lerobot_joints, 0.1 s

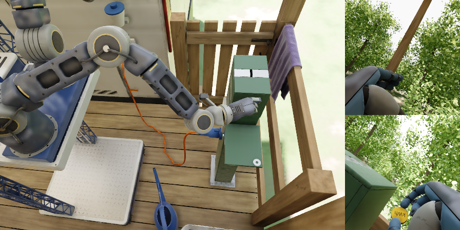R joints -30 70 -38 83 158 55 -117, 917 43 1079, 49 45 -75, 79 14 60, 13, tips 14 21 91, 15 55 91, 5 38 54, -9 36 49. L joints 99 32 21 134 96 96 -94, 456 417 1320, 77 -64 6, -56 -71 -43, 81, tips 13 10 103, 18 -89 104, 3 -89 105, -11 -90 102. Torso joints 718. Camera 768 -418 1757, -14 51 -85, 99 12 -9
{"right_j1.pos": -30.2, "right_j2.pos": 69.5, "right_j3.pos": -38.4, "right_j4.pos": 82.9, "right_j5.pos": 158.0, "right_j6.pos": 55.4, "right_j7.pos": -116.7, "right_grip.pos": 16, "right_thumb_x.pos": 14.4, "right_thumb_y.pos": 21.3, "right_thumb_z.pos": 90.9, "right_index_x.pos": 14.8, "right_index_y.pos": 55.4, "right_index_z.pos": 91.4, "right_middle_x.pos": 5.4, "right_middle_y.pos": 37.7, "right_middle_z.pos": 54.4, "right_ring_x.pos": -8.6, "right_ring_y.pos": 35.6, "right_ring_z.pos": 48.8, "left_j1.pos": 99.1, "left_j2.pos": 32.0, "left_j3.pos": 21.4, "left_j4.pos": 134.4, "left_j5.pos": 95.9, "left_j6.pos": 95.6, "left_j7.pos": -94.5, "left_grip.pos": 100, "left_thumb_x.pos": 12.6, "left_thumb_y.pos": 10.3, "left_thumb_z.pos": 103.3, "left_index_x.pos": 17.8, "left_index_y.pos": -89.0, "left_index_z.pos": 104.3, "left_middle_x.pos": 3.3, "left_middle_y.pos": -89.5, "left_middle_z.pos": 105.3, "left_ring_x.pos": -10.6, "left_ring_y.pos": -90.1, "left_ring_z.pos": 102.1, "t1.pos": 717.8}

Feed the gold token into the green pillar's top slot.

{"right_j1.pos": -33.7, "right_j2.pos": 68.1, "right_j3.pos": -42.1, "right_j4.pos": 84.7, "right_j5.pos": 160.6, "right_j6.pos": 56.4, "right_j7.pos": -124.0, "right_grip.pos": 11, "right_thumb_x.pos": 14.6, "right_thumb_y.pos": 23.2, "right_thumb_z.pos": 88.9, "right_index_x.pos": 15.4, "right_index_y.pos": 51.3, "right_index_z.pos": 89.7, "right_middle_x.pos": 5.4, "right_middle_y.pos": 37.8, "right_middle_z.pos": 54.3, "right_ring_x.pos": -8.6, "right_ring_y.pos": 35.6, "right_ring_z.pos": 48.7, "left_j1.pos": 99.1, "left_j2.pos": 32.0, "left_j3.pos": 21.4, "left_j4.pos": 134.4, "left_j5.pos": 95.9, "left_j6.pos": 95.6, "left_j7.pos": -94.5, "left_grip.pos": 100, "left_thumb_x.pos": 12.6, "left_thumb_y.pos": 10.3, "left_thumb_z.pos": 103.3, "left_index_x.pos": 17.8, "left_index_y.pos": -89.0, "left_index_z.pos": 104.3, "left_middle_x.pos": 3.3, "left_middle_y.pos": -89.5, "left_middle_z.pos": 105.3, "left_ring_x.pos": -10.6, "left_ring_y.pos": -90.1, "left_ring_z.pos": 102.1, "t1.pos": 717.8}
